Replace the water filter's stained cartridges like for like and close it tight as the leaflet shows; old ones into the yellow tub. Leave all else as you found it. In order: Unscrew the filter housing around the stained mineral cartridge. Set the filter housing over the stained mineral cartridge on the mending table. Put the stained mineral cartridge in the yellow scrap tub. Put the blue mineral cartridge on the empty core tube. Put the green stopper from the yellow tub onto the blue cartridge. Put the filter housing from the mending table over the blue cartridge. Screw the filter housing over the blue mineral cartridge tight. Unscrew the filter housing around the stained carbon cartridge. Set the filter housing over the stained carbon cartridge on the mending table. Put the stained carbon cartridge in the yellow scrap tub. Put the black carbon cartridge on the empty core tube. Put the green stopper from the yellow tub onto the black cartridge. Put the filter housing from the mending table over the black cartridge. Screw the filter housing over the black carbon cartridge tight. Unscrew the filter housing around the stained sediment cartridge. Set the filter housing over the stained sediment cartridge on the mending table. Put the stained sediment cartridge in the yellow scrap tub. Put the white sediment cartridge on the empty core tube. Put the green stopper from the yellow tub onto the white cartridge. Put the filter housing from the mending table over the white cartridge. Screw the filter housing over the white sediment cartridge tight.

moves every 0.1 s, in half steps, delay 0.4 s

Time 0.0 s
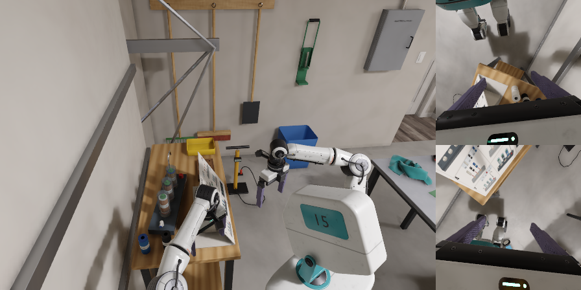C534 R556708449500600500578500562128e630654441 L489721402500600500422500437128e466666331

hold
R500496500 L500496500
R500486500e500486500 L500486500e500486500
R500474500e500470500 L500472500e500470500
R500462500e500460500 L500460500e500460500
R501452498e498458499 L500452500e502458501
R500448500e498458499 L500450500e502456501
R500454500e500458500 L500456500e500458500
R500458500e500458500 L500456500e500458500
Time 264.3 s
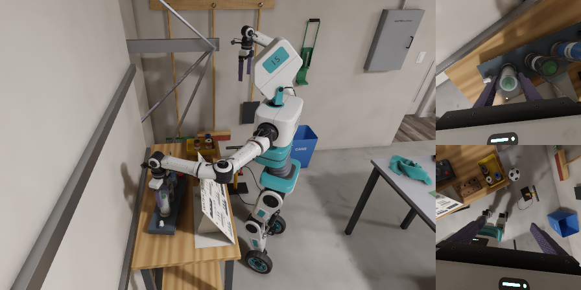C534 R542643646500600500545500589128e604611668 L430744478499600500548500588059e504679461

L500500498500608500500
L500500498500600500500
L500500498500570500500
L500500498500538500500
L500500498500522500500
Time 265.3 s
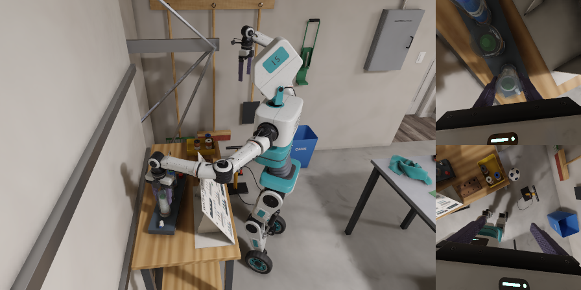C534 R542643646500600500545500589128e604611668 L430744478500600501593500463059e503679461

L500500498500514500500
L500500498500510500500
L500500498500508500500
L500500498500508500500
L500500498500508500500
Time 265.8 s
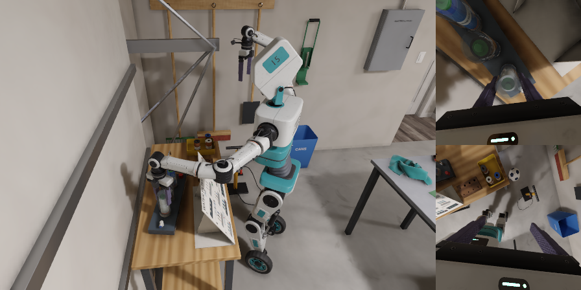C534 R542643646500600500545500589128e604611668 L430744478500600501585500448059e503679461

L500500500500508500500
L500500500500512500500
L500500498500520500500
L500500498500522500500
L500500498500522500500
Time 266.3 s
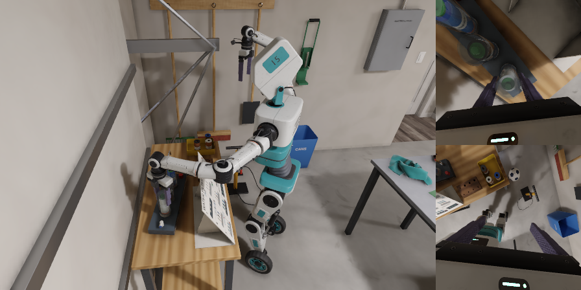C534 R542643646500600500545500589128e604611668 L430744478500600501581500442059e503679461

L500500500500518500500
L500500500500512500500
L500500500500510500500
L500500500500510500500
L500500498500508500500
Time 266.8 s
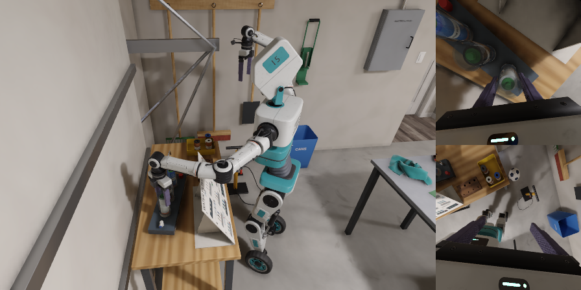C534 R542643646500600500545500589128e604611668 L430744478500600500570500429059e503679461

L500500498500508500500
L500500500500510500500
L500500500500510500500
L500500500500510500500
L500500500500510500500
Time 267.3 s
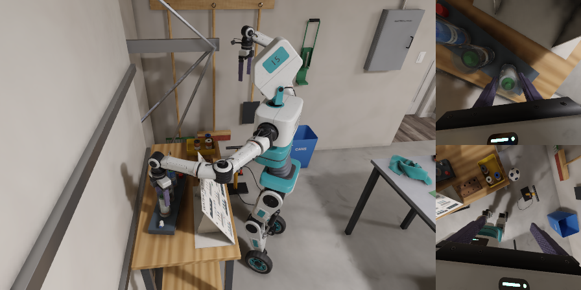C534 R542643646500600500545500589128e604611668 L430744478500600500565500424059e503679461

L500500500500500500500
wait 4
L500500500500510500500
L500500500500518500523
L500500500500522500500
L500500500500518500500
L502500500500514500500
hold
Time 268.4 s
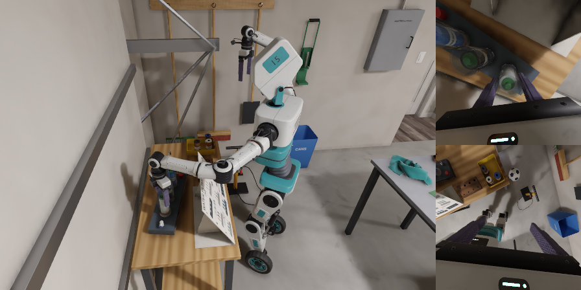C534 R542643646500600500545500589128e604611668 L430744478500600500562500421059e503679461

L500500500
hold
hold
hold
hold
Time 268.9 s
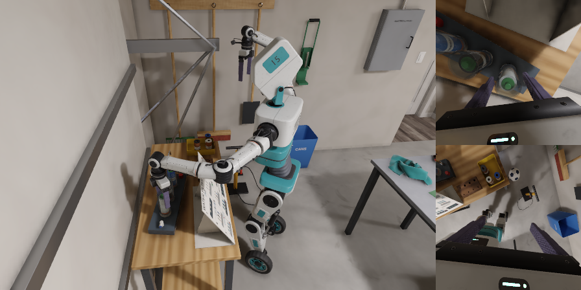C534 R542643646500600500545500589128e604611668 L430744478500600500555500417082e503679461

hold
L500500502
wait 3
L500472500
L500440500
L500408500
L504388501
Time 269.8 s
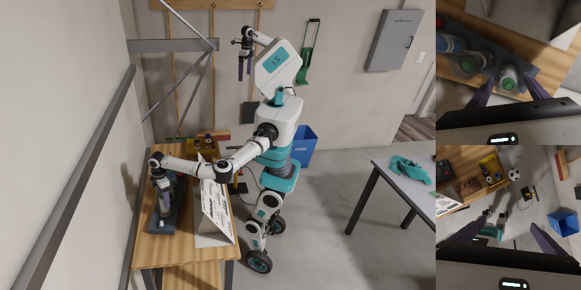C534 R542643646500600500545500589128e604611668 L430744478500600500555500416082e503679461

L529388510
L552404517
L552436515498500500500
L539466511
L531482510
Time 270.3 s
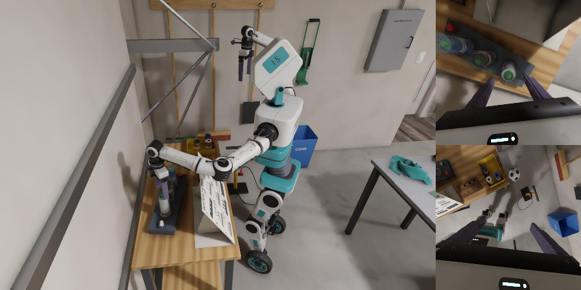C534 R542643646500600500545500589128e604611668 L431722479500600501555501416082e502675462

L529484510e516490490
Re502498502 L531482510e518484488
Re500502500 L531480510e518482488
L529482510e517484490
Re502498502 L525484510e516484490
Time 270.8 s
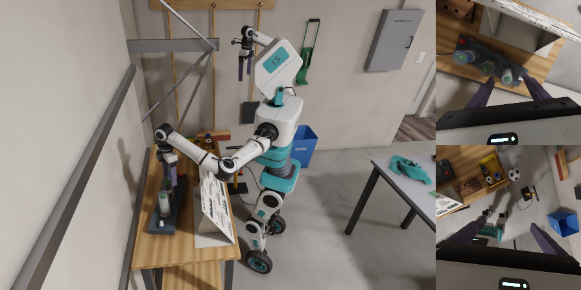C534 R542643646500600500545500589128e604611668 L443709482499600500555500416082e507673457

L523486507e515488494
Re498506498 L523484507e513488494
L521486507e515486494
L514492504
hold
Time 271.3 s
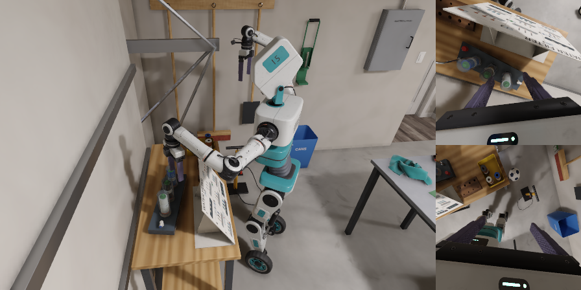C534 R542643646500600500545500589128e604611668 L450704485499600500555500416082e512669454

L500502500
hold
hold
hold
hold
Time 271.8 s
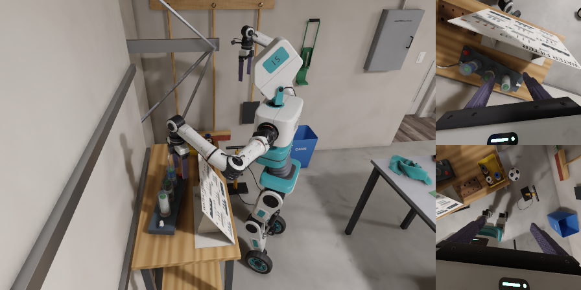C534 R542643646500600500545500589128e604611668 L454702486500600500555500416082e514667453

hold
hold
hold
hold
hold
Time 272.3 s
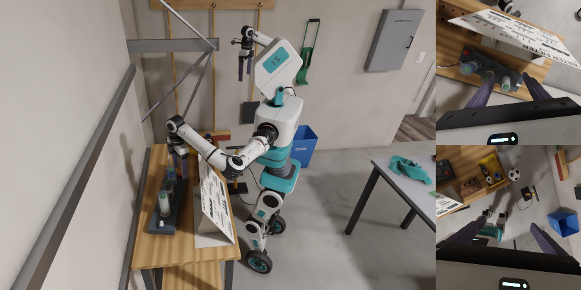C534 R542643646500600500545500589128e604611668 L454702486500600500555500416082e513667453

hold
hold
hold
hold
hold
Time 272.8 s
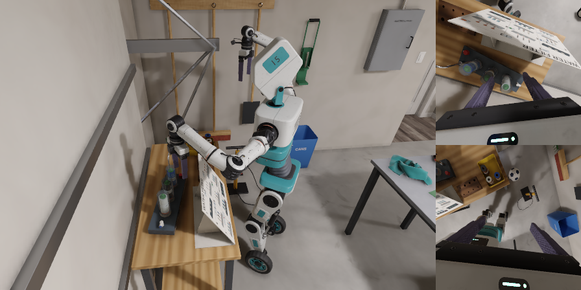C534 R542643646500600500545500589128e604611668 L454702486500600500555500416082e513667453

done
